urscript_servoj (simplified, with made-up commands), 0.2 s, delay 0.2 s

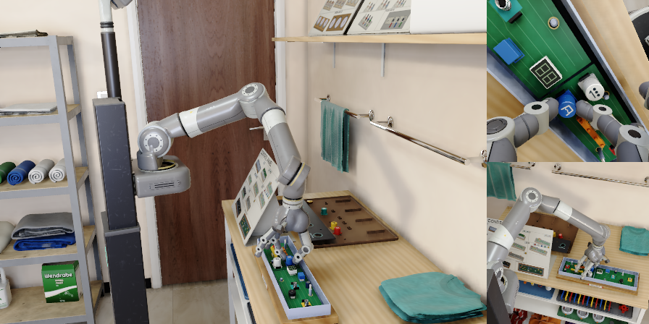R joints 18 67 -60 93 42 79 110, 376 -470 68, -2 10 -99, -65 76 9, 18, tips 0 -23 175, 30 96 176, 0 19 177, -30 95 177. Torso joints 822. Base. Camera -190 -1717 738, 31 92 -26, 94 -33 -4
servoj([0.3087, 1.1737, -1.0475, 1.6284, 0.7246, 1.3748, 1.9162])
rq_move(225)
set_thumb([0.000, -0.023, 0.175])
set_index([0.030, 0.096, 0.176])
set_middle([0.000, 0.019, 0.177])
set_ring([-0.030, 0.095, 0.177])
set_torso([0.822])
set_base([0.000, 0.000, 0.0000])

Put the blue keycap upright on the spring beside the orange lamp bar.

servoj([0.2471, 1.1756, -1.0747, 1.6872, 0.7858, 1.2908, 1.9365])
rq_move(250)
set_thumb([0.000, -0.012, 0.172])
set_middle([0.000, 0.003, 0.171])
set_ring([-0.030, 0.094, 0.177])
set_base([0.000, 0.000, 0.0002])
